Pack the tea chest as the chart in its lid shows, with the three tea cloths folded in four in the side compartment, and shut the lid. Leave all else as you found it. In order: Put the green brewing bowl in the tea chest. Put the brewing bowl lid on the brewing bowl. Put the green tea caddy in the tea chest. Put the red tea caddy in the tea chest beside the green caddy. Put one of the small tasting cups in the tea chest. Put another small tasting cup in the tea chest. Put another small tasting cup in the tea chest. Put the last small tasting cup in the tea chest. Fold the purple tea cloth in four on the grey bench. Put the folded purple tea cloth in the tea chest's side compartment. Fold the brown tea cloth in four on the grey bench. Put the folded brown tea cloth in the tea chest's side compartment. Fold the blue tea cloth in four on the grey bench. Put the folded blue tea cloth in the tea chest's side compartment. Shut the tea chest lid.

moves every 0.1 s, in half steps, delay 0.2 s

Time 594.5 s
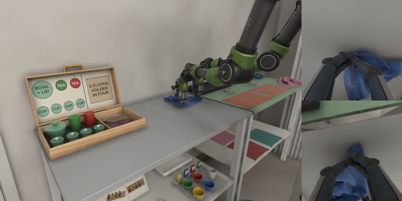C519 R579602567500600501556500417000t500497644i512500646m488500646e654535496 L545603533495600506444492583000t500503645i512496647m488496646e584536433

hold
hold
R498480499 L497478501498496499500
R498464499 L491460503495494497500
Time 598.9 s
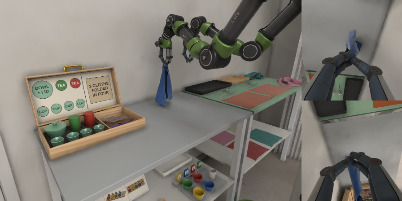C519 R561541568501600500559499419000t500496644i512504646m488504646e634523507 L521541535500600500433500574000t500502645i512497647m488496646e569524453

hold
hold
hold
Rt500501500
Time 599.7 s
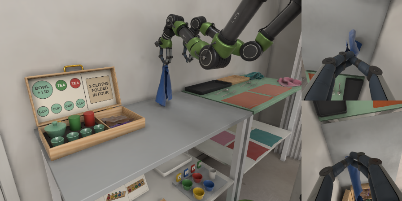C519 R561541568501600500559499419000t500496644i512503646m488504646e634523507 L521541535500600500433500574000t500502645i512497647m488496646e569524453

hold
hold
hold
hold
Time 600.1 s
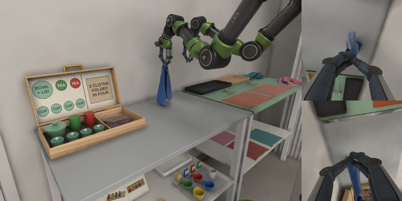C519 R561541568501600500559499419000t500496644i512503646m488504646e634523507 L521541535500600500433500574000t500502645i512496647m488496646e569524453

hold
hold
hold
Lm500515492
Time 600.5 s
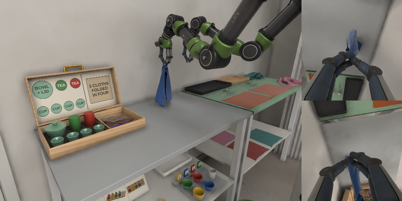C519 R561541568501600500559499419000t500496644i512503646m488504646e634523507 L521541535500600500433500574000t500502644i512496647m488498646e569524453

hold
hold
hold
hold
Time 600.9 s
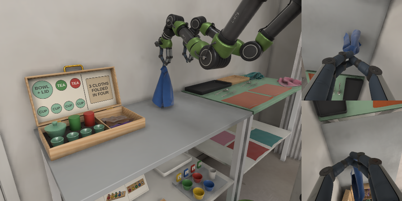C519 R561541568501600500559499419000t500496644i512503646m488504646e634523507 L521541535500600500433500574000t500502644i512496647m488498646e569524453

hold
hold
hold
hold
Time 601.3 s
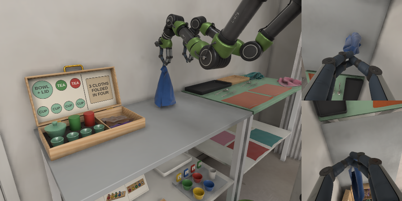C519 R561541568501600500559499419000t500496644i512503646m488504646e634523507 L521541535500600500433500574000t500502644i512496647m488498646e569524453

hold
hold
hold
hold
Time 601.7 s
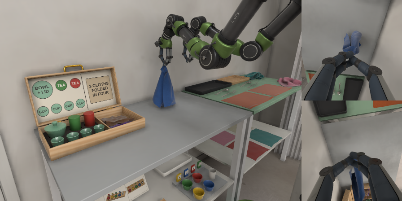C519 R561541568501600500559499419000t500496644i512503646m488504646e634523507 L521541535500600500433500574000t500502644i512496647m488498646e569524453

hold
hold
hold
hold
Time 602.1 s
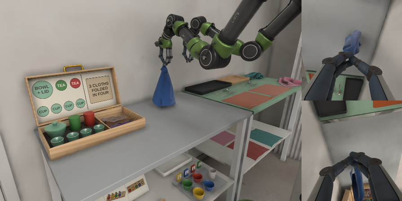C519 R561541568501600500559499419000t500496644i512503646m488504646e634523507 L521541535500600500433500574000t500502644i512496647m488498646e569524453

hold
hold
hold
hold
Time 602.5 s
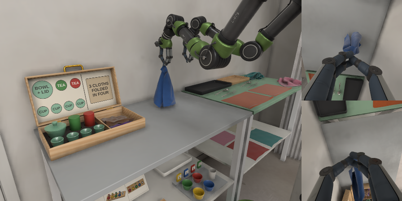C519 R561541568501600500559499419000t500496644i512503646m488504646e634523507 L521541535500600500433500574000t500502644i512496647m488498646e569524453

hold
hold
hold
hold
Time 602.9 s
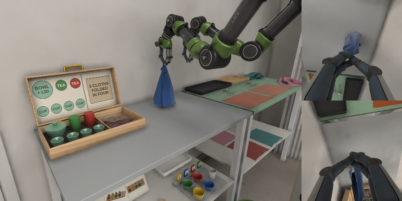C519 R561541568501600500559499419000t500496644i512503646m488504646e634523507 L521541535500600500433500574000t500502644i512496647m488498646e569524453

hold
R502514497493502507500
R503530495487504516500t500493501i500507501m500506501
R504544493481506521500t500476503i500521502m500520502
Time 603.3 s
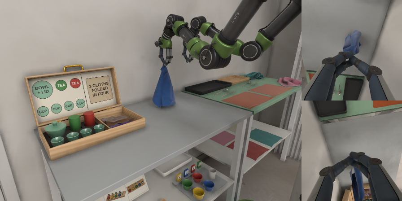C519 R561541568500600500559499419000t500496644i512503646m488504646e634523507 L521541535500600500433500574000t500502644i512496647m488498646e569524453

R503546492479506525500t500464502i500534501m500533501
R503548492478506524500t500465500i500536500m500536500
R503548492479506522500
R503548492480506523500
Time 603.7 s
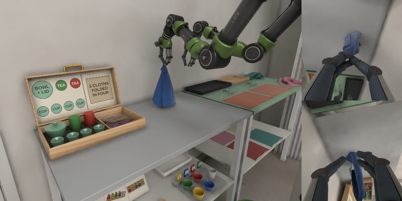C519 R561549567488599488556497417049t500465647i512531648m488530648e640526507 L521541535500600500433500574000t500502644i512496647m488498646e569524453

R503550492480506523500m500506499
R503550492479506525500t500499500i500501499
R504550491478506524500
R504550491478506524500
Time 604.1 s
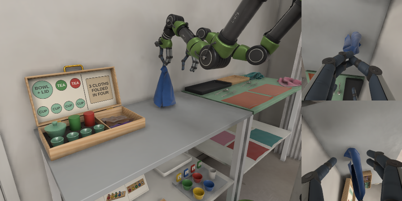C519 R561556566477595479554495416073t500454645i512544647m488544647e644528506 L521541535500600500433500574000t500502644i512496647m488498646e569524453

R503550492479506525500
R503550492479506525500
R503548492480506523500
R504550491479506522500
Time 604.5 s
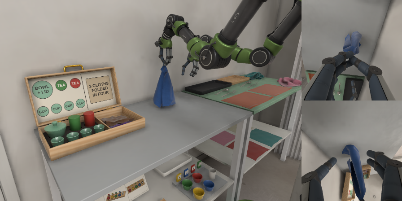C519 R561564564464588469552491415073t500454645i512544646m488545647e649530505 L521541535500600500433500574000t500502644i512496647m488498646e569524453

R503550492480506523500
R501550491479506525500
R503548492480506523500
R503534492485506516500
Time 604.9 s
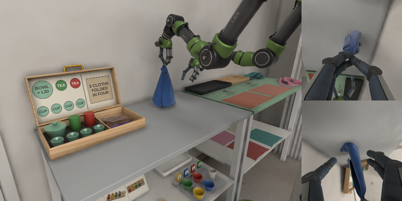C519 R561572563453579460551488415073t500454645i512544646m488545647e652532504 L521541535500600500433500574000t500502644i512496647m488498646e569524453

hold
hold
hold
hold
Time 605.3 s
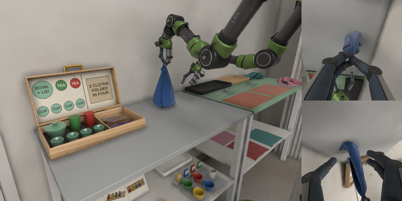C519 R561578562445571456550485414073t500454645i512544646m488545647e655533504 L521541535500600500433500574000t500502644i512496647m488498646e569524453

hold
hold
hold
hold
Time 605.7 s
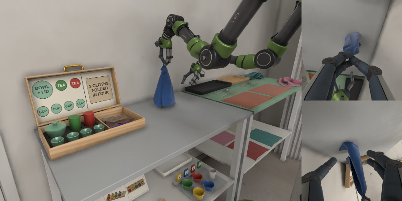C519 R561578562445571456550485414073t500454645i512544646m488545647e655533504 L521541535500600500433500574000t500502644i512496647m488498646e569524453

hold
R510498507t500505500i500495500m500493500 L509486497503502502500
R520500513m500490500 L515472495506504502500
R530500520t500505500i500495500m500495500 L523462494508504503500
R534500522501500498500t500505500i500495500m500495500 L526458493509506504500
R535500523499500497500t500505500i500495500m500497500 L529458492509506504500
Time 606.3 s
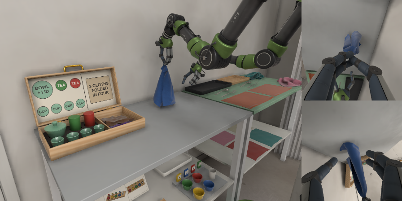C519 R562578563445571456550485414064t500458645i512540646m488538647e656533505 L522539535499600502434498575000t500502644i512496647m488498646e569524452

R535500523t500501500i500500501m500499500 L530460494509506504500
R534500522499500497500t500506499i500496500m500495499 L533464493509506504500
R532500521t500502500i500498500m500499500 L537470495508506503500
R526500515501500498500t500506499i500495499m500496499 L542476494506508502500
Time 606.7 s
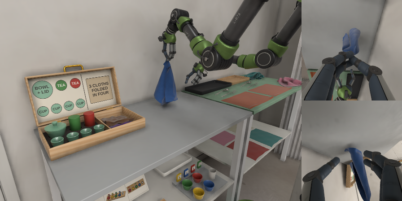C519 R567578567445571456550485414057t500462645i512536646m488536647e657533506 L526533534497600507436493577000t500502644i512496647m488498646e571525451

R521500511501502498500t500500501i500499500m500501500 L544482495506508502500
R518500509 L547486495504508501500
R514502507501502498500 L547490495504508501500
R514502507t500499500 L548494496504508501500
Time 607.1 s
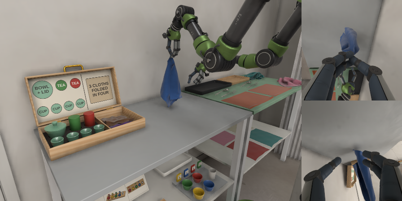C519 R572578570446572456549484414050t500466645i512534646m488533646e658532507 L532529534496599511439489579000t500502644i512496647m488498646e573527450

R514502507501500496500 L548496496504508501500
R514502507 L548498496504508501500
R514502507 L548498496504508501500
R516502505501502498500 L548498496504508501500
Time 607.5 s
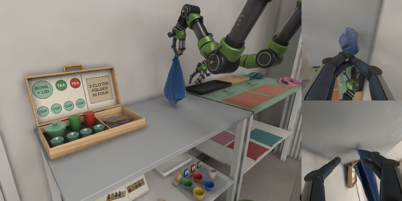C519 R574579572447573457548484414053t500464646i512534647m488534646e658532507 L541528534496599514443486581000t500501644i512496647m488498646e577529448

R514502504 L548496496504508501500
R514502504501502498500 L548496496504508501500
R513502506 L548496496504508501500
R515502507 L548500496504508501500
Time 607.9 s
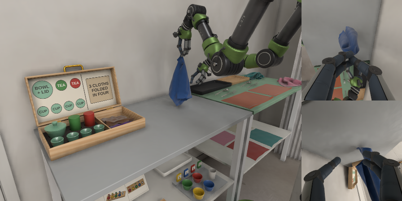C519 R576580573447573457548484414053t500464646i512534647m488534646e659532507 L547528534496599516447484583000t500501644i512495647m488498646e580530446

R514502507499502497500 L548502496504510501500
R514504507 L547510495504510501500
R516504505 L544516495504508501500
R514506504 L539522495504506501500
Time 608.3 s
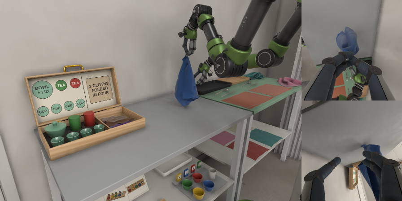C519 R578580574447574457547483413053t500464646i512534647m488534646e660532508 L555528533497598519450482585000t500501644i512495647m488498646e583532444

R511508502 L535528494502504501500
R509510501 L530534494
R507510500 L523534494500502500500
L516528494500502500500
